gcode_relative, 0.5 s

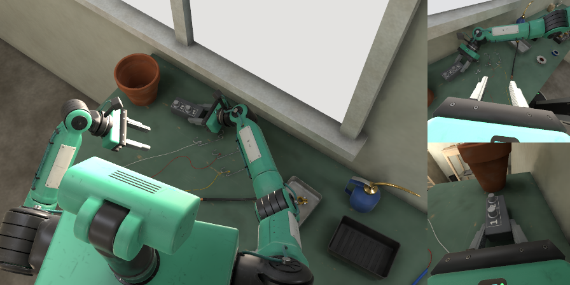R 723 95 23, 24 84 -49, 96 -28 1, 50. L 477 171 249, 21 -71 -67, -96 -27 -1, 50. Base. Camera -120 -200 1409, 47 13 -87, 21 -98 -4

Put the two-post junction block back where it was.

T1 G91 G1 X0.2 Y-0.4 Z-0.8 A-0.2 B0.3 C0.0 S77.8
T2 G91 G1 X0.1 Y-1.4 Z0.0
